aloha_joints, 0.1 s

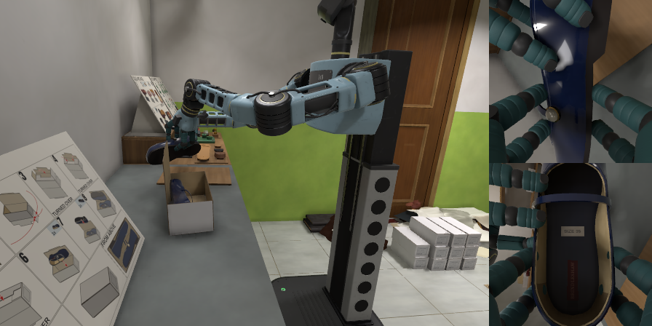R joints 48 26 -32 52 111 -88 78, 565 -121 144, -7 95 -32, 24 -29 -93, 59, tips 18 -35 131, 19 40 131, -19 35 131, -19 -31 131. L joints 71 12 -69 73 64 -68 9, 602 -60 166, 34 -42 -84, -58 62 -54, 35, tips 19 25 130, 19 -26 131, -19 -25 131, -19 26 131. Torso joints 682. Base. Camera 514 993 381, -14 -95 -26, -99 14 4
[1.240, 0.207, -1.203, 1.278, 1.114, -1.179, 0.150, 0.31, 0.019, 0.025, 0.130, 0.019, -0.026, 0.131, -0.019, -0.025, 0.131, -0.019, 0.026, 0.131, 0.833, 0.451, -0.555, 0.906, 1.939, -1.541, 1.359, 0.53, 0.018, -0.035, 0.131, 0.019, 0.040, 0.131, -0.019, 0.035, 0.131, -0.019, -0.031, 0.131, 0.682, 0.000, 0.000, 0.000]

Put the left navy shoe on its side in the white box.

[1.239, 0.212, -1.201, 1.285, 1.115, -1.179, 0.150, 0.18, 0.019, 0.015, 0.128, 0.019, -0.010, 0.126, -0.019, -0.011, 0.126, -0.019, 0.011, 0.126, 0.831, 0.450, -0.553, 0.903, 1.943, -1.544, 1.357, 0.39, 0.019, -0.019, 0.127, 0.017, 0.013, 0.126, -0.021, 0.009, 0.124, -0.021, -0.007, 0.125, 0.683, 0.000, 0.000, 0.000]
